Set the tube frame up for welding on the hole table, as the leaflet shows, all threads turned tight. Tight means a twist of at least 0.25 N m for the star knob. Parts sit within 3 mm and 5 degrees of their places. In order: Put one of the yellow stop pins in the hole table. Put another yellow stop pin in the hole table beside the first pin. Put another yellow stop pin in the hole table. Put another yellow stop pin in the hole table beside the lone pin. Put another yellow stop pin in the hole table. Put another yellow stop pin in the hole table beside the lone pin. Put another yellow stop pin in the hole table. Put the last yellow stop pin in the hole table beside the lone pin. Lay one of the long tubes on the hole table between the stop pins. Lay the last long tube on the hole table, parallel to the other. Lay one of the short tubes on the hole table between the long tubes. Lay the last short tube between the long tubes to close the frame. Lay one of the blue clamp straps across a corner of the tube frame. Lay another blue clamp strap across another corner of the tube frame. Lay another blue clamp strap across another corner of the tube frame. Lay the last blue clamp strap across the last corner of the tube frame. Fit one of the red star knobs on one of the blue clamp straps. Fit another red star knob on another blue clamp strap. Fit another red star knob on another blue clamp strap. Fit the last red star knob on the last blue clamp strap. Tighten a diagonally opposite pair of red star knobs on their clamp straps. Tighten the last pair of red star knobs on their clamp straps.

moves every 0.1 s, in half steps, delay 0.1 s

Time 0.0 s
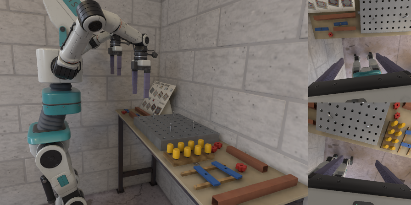C511 R484540495500600500548500412128e444461433 L437520575500600500548500412128e386464628

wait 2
R504498495500502500500
R509496488502506499500
R514494479503508496500
R520492471503512496500e485506481
R524488464504516495500e481506478
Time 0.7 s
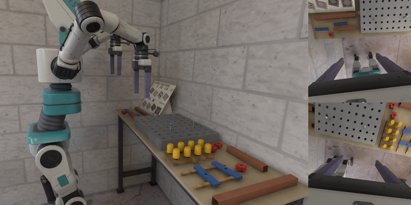C511 R485539493501600501544500410128e443462430 L437520575500600500548500412128e386464628

R527488458504518495500e480512472
R529490450504520495500e480516468
R531492444506522494500e478522464
R528494439507526496500e477528462
R526500435508526498500e477534462
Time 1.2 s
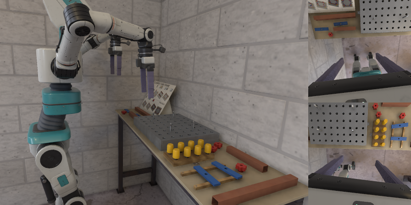C511 R494536478507600507525505403128e437467422 L437520575500600500548500412128e386464628

R526506435508526498500e478538464
R522514436509526500500
R519520439510526501500
R518528445511524503500e491554471
R515536453510522506500e498558476
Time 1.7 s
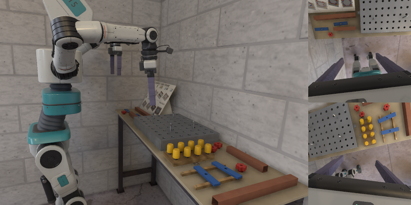C511 R500540461509598515500515401128e431479411 L437520575500600500548500412128e386464628

R514542463508520507500e504558482
R513546474509518509500e508564486
R513550486508514510500e515560494
R514552497505512509500e523558501
R515550506505508509500e528556505
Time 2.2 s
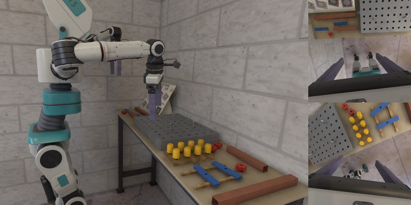C511 R504553453505597523481524405128e433495407 L437520575500600500548500412128e386464628

R518546515503506510500e533548514
R519542522500504509500
R520536528498500508500e539536522
R522528531496498505500e540526528 Le500494500
R524520530493498504500e540516528
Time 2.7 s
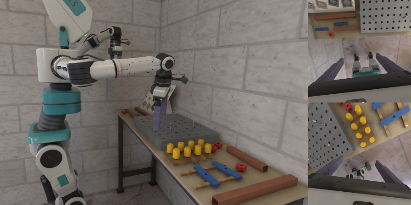C511 R509564459497597525476523406128e442509411 L437519574500600500548500412128e386464628

R524512530492498502500e541510530
R524508528489498501500e537502530
R525500525488496500500e535494531 Le499500498
R525494521487496498500e531490528
R525490516486498496500e528488526
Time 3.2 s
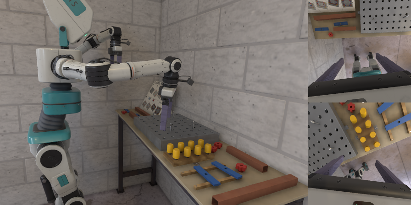C511 R516566467495599515479514403128e453510420 L437520575500600500548500412128e385463628

R521488514489498497500e525488525
R519486510489498497500e520484523 Le500500500
R520484507488500495500e516482521
R516484505491500496500e515484519
R514488504494500497500e509488513
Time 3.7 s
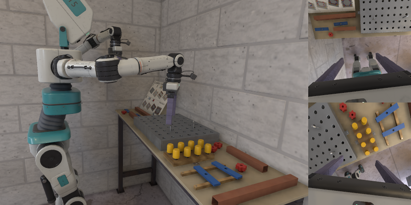C511 R522563469498600504480504402128e460506427 L437520575500600500548500412128e385463628

R511490503494500497500
R507492501
hold
hold
hold
R507518496500500500460 L493522504
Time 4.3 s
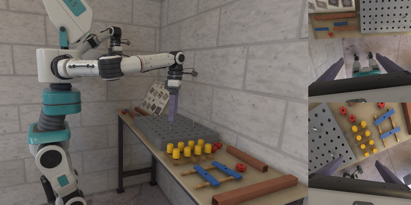C511 R524560470500600500480500402128e462505430 L437520575500600500548500412128e385463628

R519538492500500500460 L484546509
R526558490500500500460 L478568514
R532570487499500498460 L472580515
R534572483499500498460 L468588517
R533566484499500498460 L468588517
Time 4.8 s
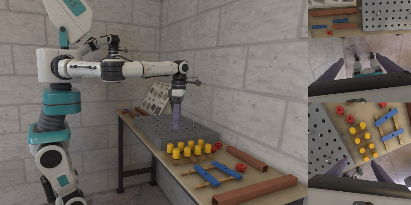C511 R529572468500600500480500402084e464508432 L432534577500600500548500412128e383469634

R526552488501500497479 L468588517
R517538493 L468588517e490532524
R509520495 L470586516
L472580515
L477564512
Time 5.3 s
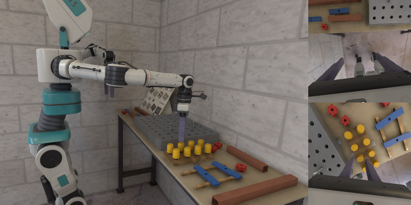C511 R535585465500600500480500402043e466512436 L424556582500600500548500412128e381479642

L484544509
L491522505
hold
hold
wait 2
R497522499499500503500
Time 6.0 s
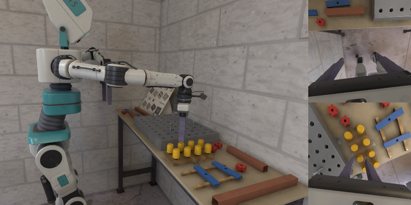C511 R535585465501600500480500402043e466512436 L420569584500600500548500412128e380485645

R496544497
R497552499
R500546500
R500526500
R500508500
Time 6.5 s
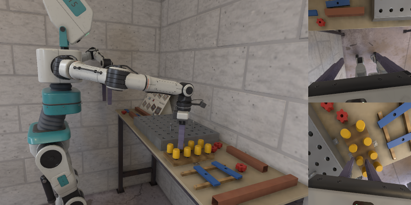C511 R535594465499600500480500402043e466515437 L420569584500600500548500412128e380485645

hold
R500500500500500500460
R500500500500500500460
R500500500500500500460
hold
R500498500500500500460
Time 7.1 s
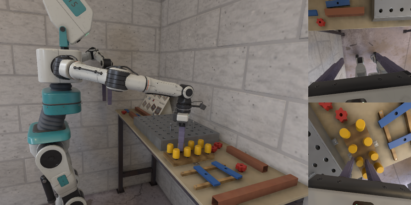C511 R535596465499600500480500402031e466516438 L420569584500600500548500412128e380485645

R500498500500500500490
R500498500500500500490
R500498500500500500490
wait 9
R498470501
R498438501
R499412503e498464492
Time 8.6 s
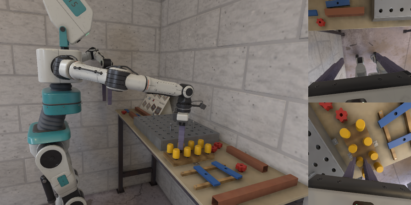C511 R535594465499600500480500402029e466515437 L420569584500600500548500412128e380485645

R498400508
R490404531
R478420555
R469450581
R463478595
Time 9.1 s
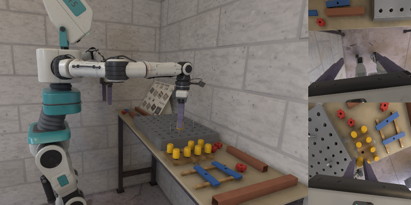C511 R532570471500600500480500402029e466506436 L420569584500600500548500412128e380485645

R462494601
R460498602
R460500602
R460500602e517494543
R460500602 Le501496497
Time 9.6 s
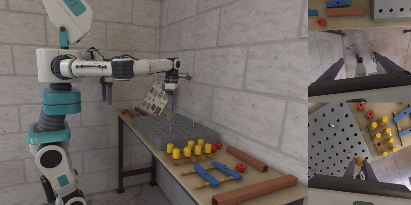C511 R522567499500600499480499402029e471506445 L420569584500600500548500412128e380485645

R463496603 L500500500
R461498604
R460500602
R460498602
R460498602502500499500
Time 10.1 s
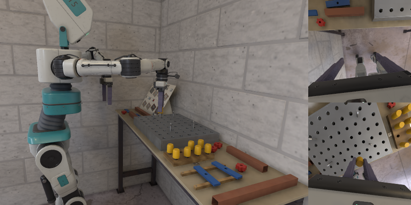C511 R511567528499600499480499402029e476504462 L420569584500600500548500412128e380484645

R462498601
R462498601
R460498602
R460498602
R462502601
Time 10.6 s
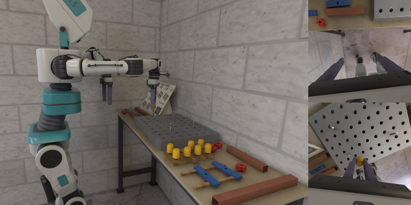C511 R499567556499600500480499402029e476504486 L420569584500600500548500412128e380484645

R463510598
R467532586
R476556568
R487562539
R496552514
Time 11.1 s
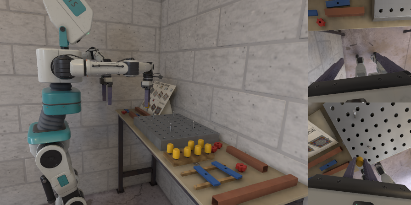C511 R490574581499600499480499402029e469508510 L420569584500600500548500412128e380484645

R500528500
hold
hold
R500498500
hold
hold
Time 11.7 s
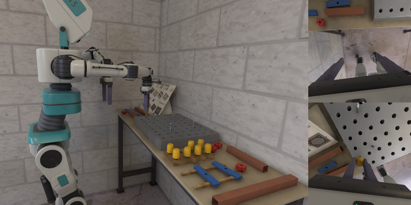C511 R489582583500600500480500402029e468511511 L420569584500600500548500412128e380484645

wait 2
R499502498
R496504497
R499508498
R500510500
R500510500
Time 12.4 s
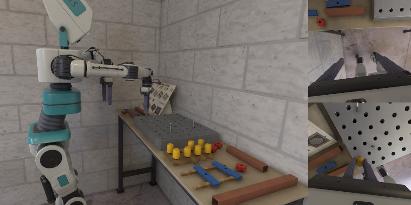C511 R489583583500600500480500402029e469512510 L420569584500600500548500412128e380484645

R500510500
R500510500
R500510500
R500510500
R500508500
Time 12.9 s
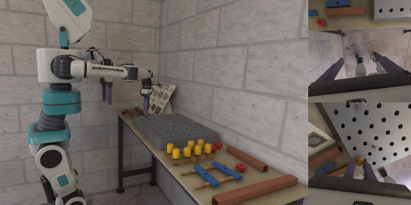C511 R489586583500600500480500402029e468513511 L420569584500600500548500412128e380484645

R500508500
R500510500
R500510500
R500510500
R500510500
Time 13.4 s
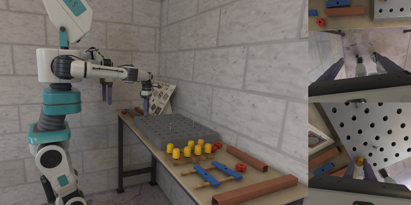C511 R489589583500600500480500402029e468515511 L420569584500600500548500412128e380484645

R500508500
hold
hold
R500500500
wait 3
R500500500500500500514 L485500493
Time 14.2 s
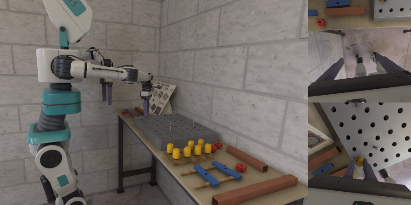C511 R489590583500600500480500402029e468516511 L420569584500600500548500412128e380484645

R500496500 L468502483
R500478500 L457502476
R502452499 L452502474
R504432486 L456502478
R507424471 L468502483
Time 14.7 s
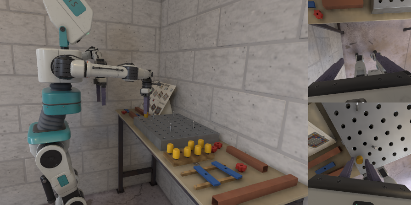C511 R489583582500600500480500402043e469513510 L410570579501600500548500412128e380483645

R516450439 L483500489
R523482412
R526498401
R528502401
R525502400
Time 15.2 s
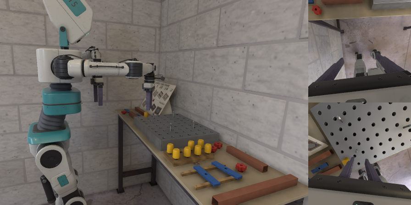C511 R495574562500600501480501402043e475507491 L407570577500600500548500412128e380483644

R525500400
R528500401
R526502401
R526502401
R528500401
